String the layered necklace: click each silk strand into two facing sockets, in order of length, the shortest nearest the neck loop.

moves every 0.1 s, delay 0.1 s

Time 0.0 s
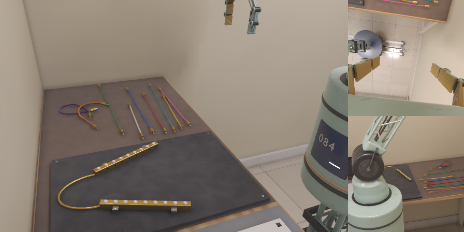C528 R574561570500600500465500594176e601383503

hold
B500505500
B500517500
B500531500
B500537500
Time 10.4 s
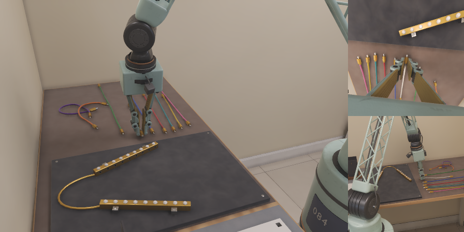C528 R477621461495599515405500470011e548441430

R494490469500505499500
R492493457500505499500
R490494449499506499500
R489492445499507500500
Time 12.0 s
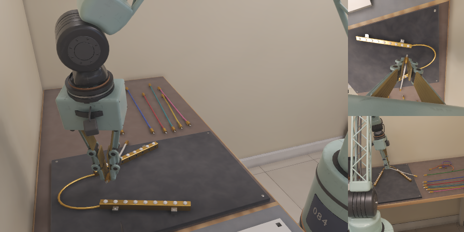C528 R465612390501599516400501500011e544443389

R500516499
R501507499
hold
R500501500
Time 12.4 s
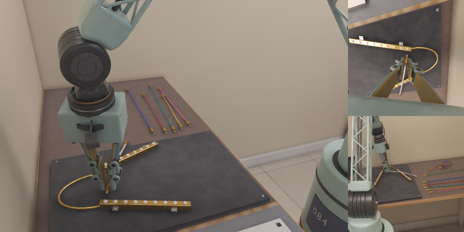C528 R465618389500599516400500500011e542445389

hold
hold
R500505498
R500510496
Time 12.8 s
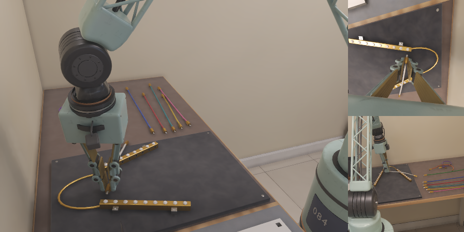C528 R465618389500599516400500500011e541445389

R500511495
R501507496
R500503496500500500500
R500501495
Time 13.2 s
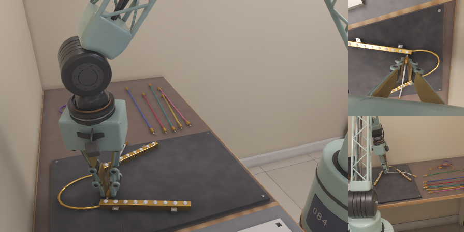C528 R465621388500599516400500500011e539447387

R499500492
R500500491
R500500489
R500500489
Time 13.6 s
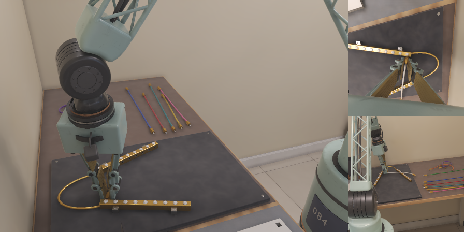C528 R465621385500599517400500500011e539447385

R500500491
R500500494
R500500498
R500500502
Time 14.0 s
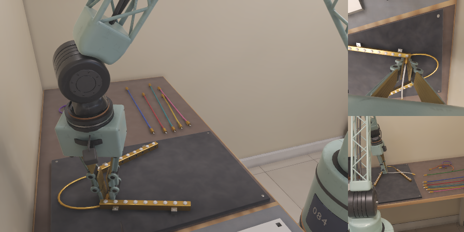C528 R465622384500598518400500500011e539448385

R500500502
hold
hold
hold
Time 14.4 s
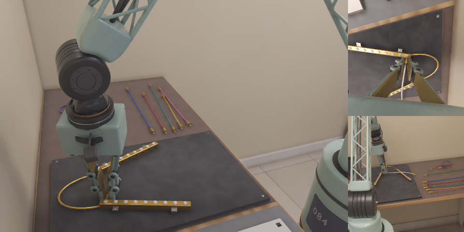C528 R465622384500599516400500500011e539447385

R500500497
R500500495
R500500497
R500500499499500500510
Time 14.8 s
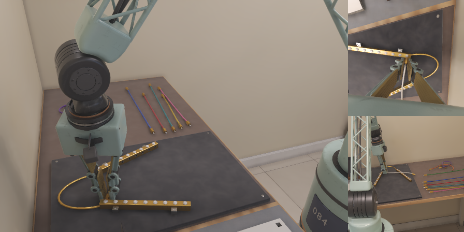C528 R465622384500599517400500500011e539448385

R500500500498500500505
R500500500499500500500
hold
hold
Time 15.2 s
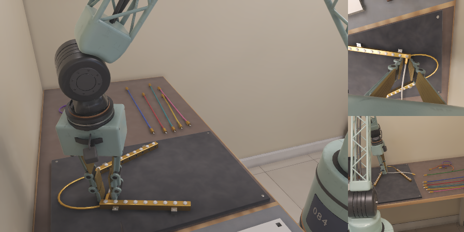C528 R465622384500599516400500500016e539447385

hold
R500498500
R500492499499500500500
R500484498498500500529
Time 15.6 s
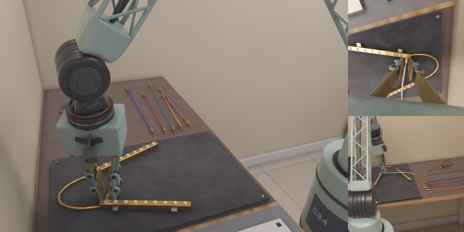C528 R465621384500599516400500500016e540447386

R500474501498501500500
R500469506497501500500
R500474514495500500500
R501485523493500500500
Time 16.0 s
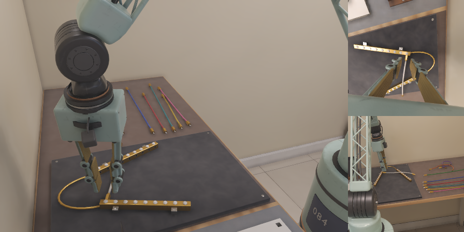C528 R465610385500599512400500501045e547441390

R501495536492501500500
R502498548491501500500
R503500556490500500500
R503500558490500500500
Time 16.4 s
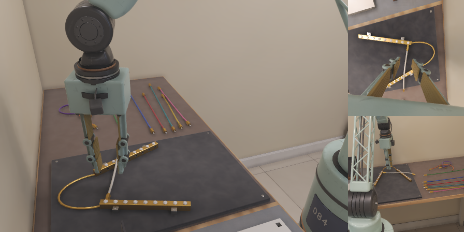C528 R465608401500600501400500501045e548439405

R503500558490501500500
R503500557491501500500
R503500557491501500500
R503500556491501501500
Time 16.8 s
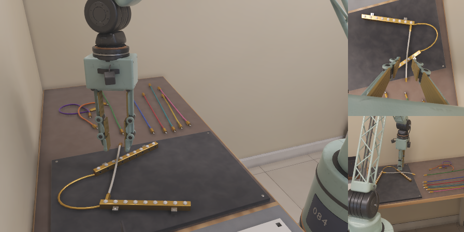C528 R466608425500599486400500502045e548441424

R502501551492501501500
R502500543494500500500
R501500528497500500500
R501500516499500500500
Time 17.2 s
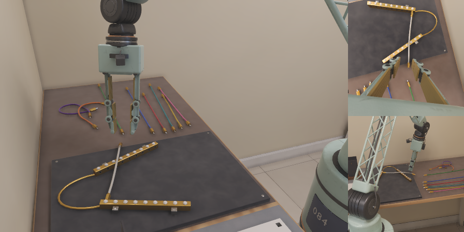C528 R466608444499597474400500503045e547444439

R500500505500500500500
hold
hold
hold
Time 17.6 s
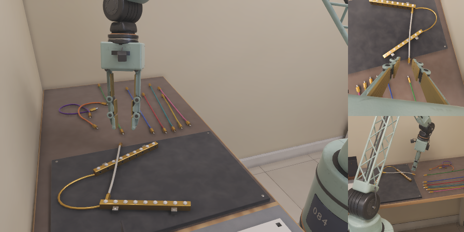C528 R467608447499596473400500503045e547445440

R499503499499499500475
R497507498496498500500
R495514496491496500500
R493519495486494500500
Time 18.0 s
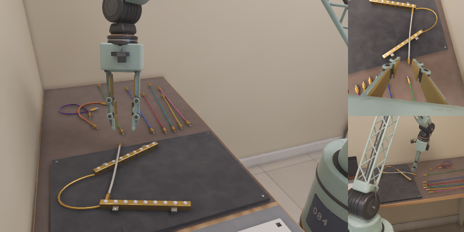C528 R466610446500595470400500501041e544448443

R492521494484493500500
R492519495485494500500
R495516496490496501500
R497515498494499501500
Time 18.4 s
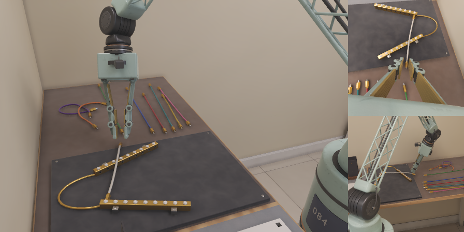C528 R463617444505588453400501491020e534459452

R500513498
R500513500
R500508500500500500500
hold
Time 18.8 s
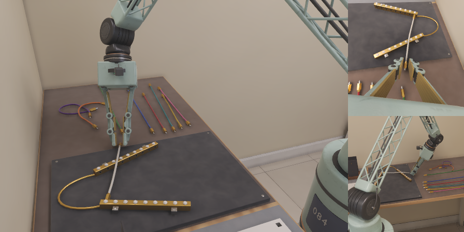C528 R463623443505586449400500491020e531463454

R500502500
hold
R500502500501500500480
hold
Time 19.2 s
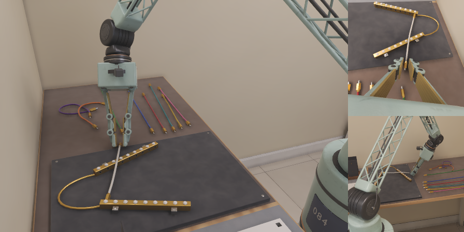C528 R463623444505586450400501491020e531463454

hold
R500501499500500501500
hold
hold
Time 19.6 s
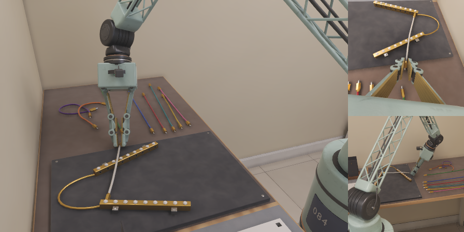C528 R463623444505586450400500491011e531463454

R500499500
R501493499501497501500
R502485498502495502500
R505481495503493503500
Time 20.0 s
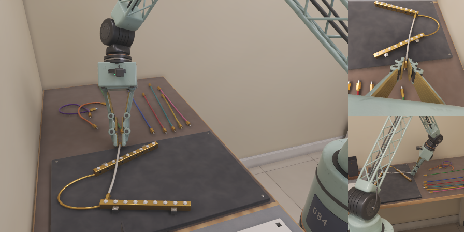C528 R463620443505587451401498487011e533461452

R507483493504492503500
R508487491506486503500
R510489490507480504500
R515488486509474505500
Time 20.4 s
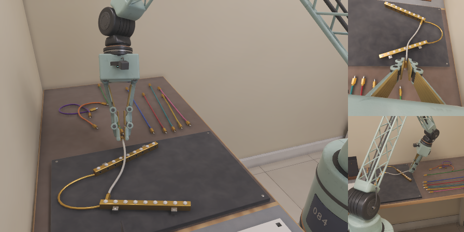C528 R466614440508591459405494469011e537454445

R521484481511471506500
R524481476513469507500
R524482475513467507500
R520485475513467506500
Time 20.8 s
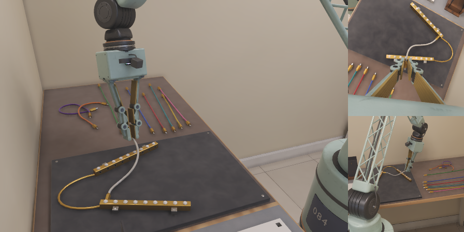C528 R476608431511597478428493431011e547442429

R514488476512468506500
R508492479510473505500
R503496481507482503500
R495501477503497500500
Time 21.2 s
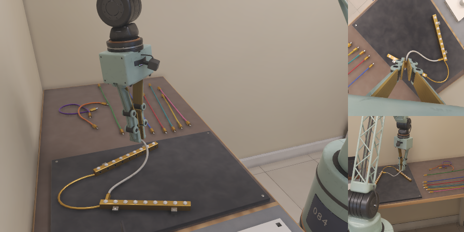C528 R480604424508600495457499410010e554436418

R486505469500510498500
R475512464498517498500
R467517462497518498500
R467519467496517499500
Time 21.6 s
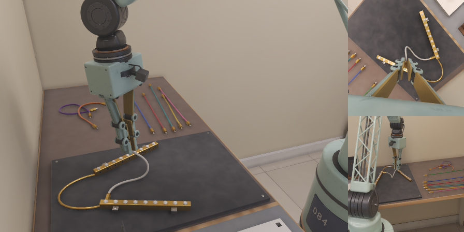C528 R473607411510599496446502416010e550438411

R472518474496516499500
R479518482497514500500
R484519488498512501500
R491516495498508501500
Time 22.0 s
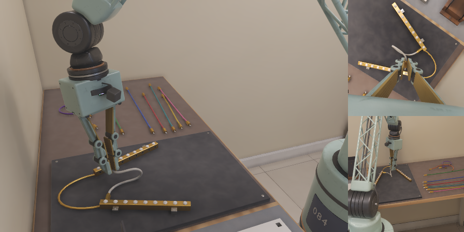C528 R462616400512599491428502431010e536449407

R496510500498505501500
R499505502499503501500
R500502501
hold
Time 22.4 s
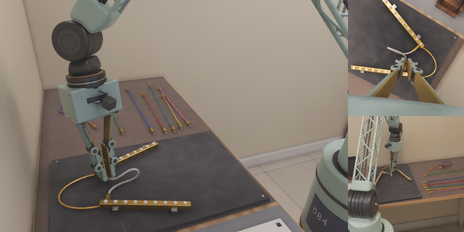C528 R461618400510599489425500434010e534450408

hold
R498504503496500497500
R496507506493500494500
R495509507493500495500
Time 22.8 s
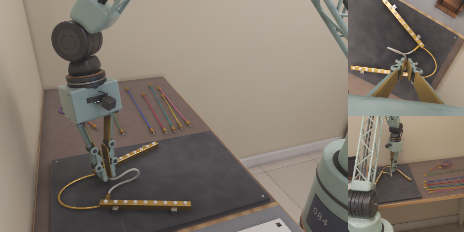C528 R460620401514598485425501434010e532452410

R496506505
R497503504
R497500504
R496499505
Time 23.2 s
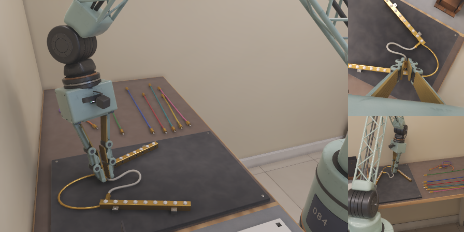C528 R459621403516597482425500434010e529455413

R494500507
R493500509
R492500510
R493501509
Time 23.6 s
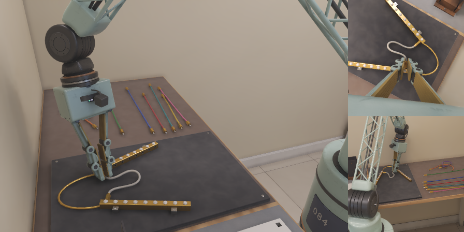C528 R458621404517597481425500434010e527457414

R495501506
R498500503
R501500500
R501500500
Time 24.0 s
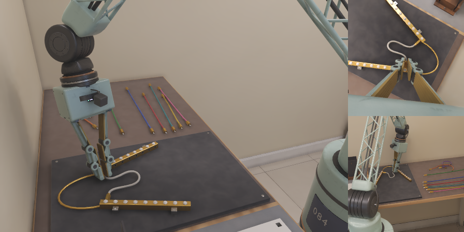C528 R457621404515597482425499434010e528456414

hold
hold
R501500502501500499510
R501500502501500500505
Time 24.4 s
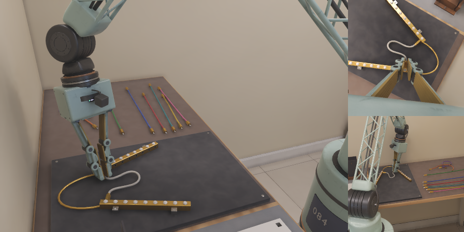C528 R457621404516597482425500434010e528456414

hold
hold
R499496500
R498488502501501500500
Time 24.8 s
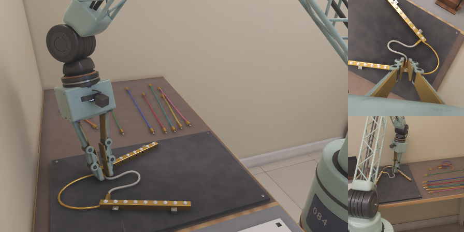C528 R458621405515597483425500434015e528456413

R498479506501502500531
R501470512501502500500
R506471517502503501500
R511481518503504501500
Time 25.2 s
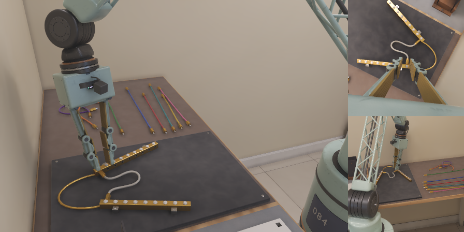C528 R458610409514598484423501436042e535450415

R518492523504506501500
R527498531504507501500
R535498539505507502500
R537500542505507502500
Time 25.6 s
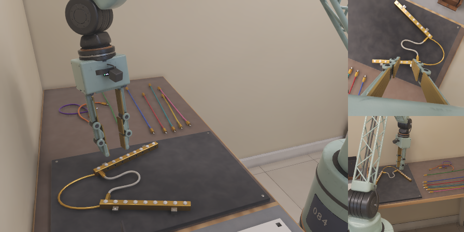C528 R468608421510599488417501444046e544443419

R538500543506508502500
R539500544506508502500
R539500543506508501500
R538500543506507501500
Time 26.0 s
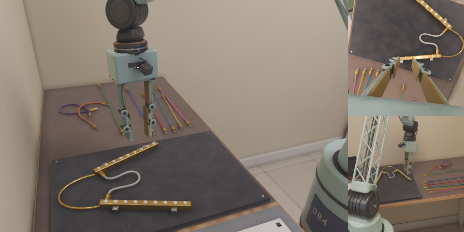C528 R483608439504600493411500454046e556436426

R538499543507508501500
R539499543507508501500
R538500543507508501500
R539500544507508501500
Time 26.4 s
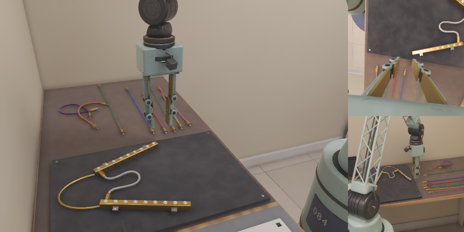C528 R498608457500600499407500464046e567431433

R536499541506507501500
R532499536506506500500
R524501527505505500500
R515500516504503499500
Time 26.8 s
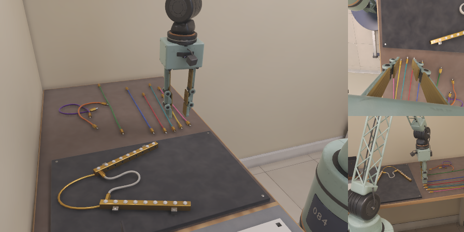C528 R511608472497600505404499473046e575428438

R507500509503502499500
hold
hold
hold
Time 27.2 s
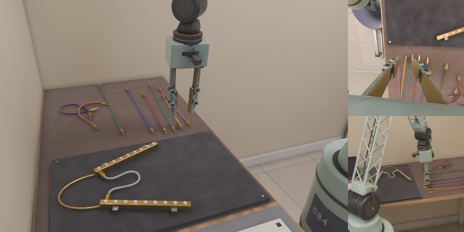C528 R513608474498600507403500475046e576427438

hold
R499506502501500500479
R499513506502500500500
R498524511505499500500
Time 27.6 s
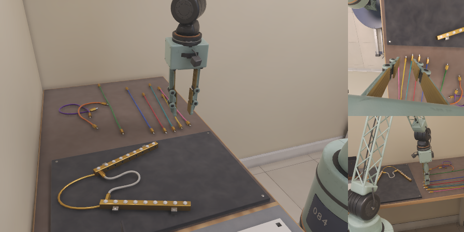C528 R513611475498600508403500475046e574429439

R497530514506499501500
R497530512506499502500
R498523508
R499516504
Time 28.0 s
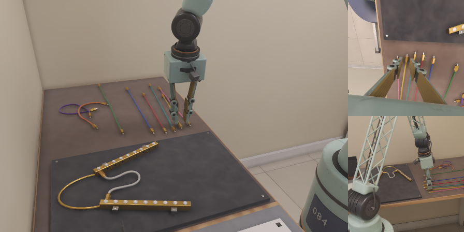C528 R512622480497599514404501473025e564434443

R500513503
R501508502501500500500
hold
hold
